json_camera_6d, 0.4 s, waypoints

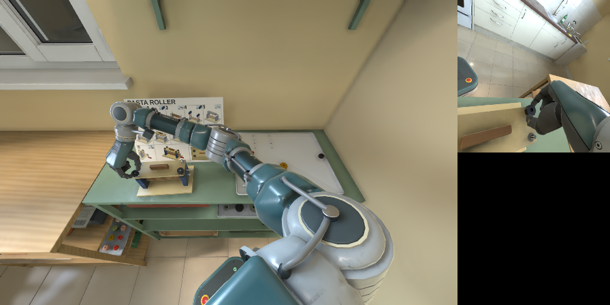R -357 73 576, 1 62 78, -51 67 -53, 9, tips 14 30 123, 16 65 125, 7 43 71, -10 40 63, -21 39 56. Base. Head -39 50. Camera 617, 0 -64 -77
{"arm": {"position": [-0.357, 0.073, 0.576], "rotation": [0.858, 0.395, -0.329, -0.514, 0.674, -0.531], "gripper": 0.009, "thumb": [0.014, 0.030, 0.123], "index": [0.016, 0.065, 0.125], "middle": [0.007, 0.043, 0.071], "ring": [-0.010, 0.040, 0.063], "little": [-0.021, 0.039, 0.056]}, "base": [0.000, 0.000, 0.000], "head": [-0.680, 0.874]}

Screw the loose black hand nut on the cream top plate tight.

{"arm": {"position": [-0.357, 0.075, 0.577], "rotation": [0.151, 0.770, -0.620, -0.988, 0.125, -0.085], "gripper": 0.000, "thumb": [0.017, 0.042, 0.120], "index": [0.017, 0.054, 0.122], "middle": [0.007, 0.044, 0.066], "ring": [-0.010, 0.040, 0.059], "little": [-0.021, 0.039, 0.054]}, "base": [0.000, 0.000, 0.000], "head": [-0.679, 0.874]}
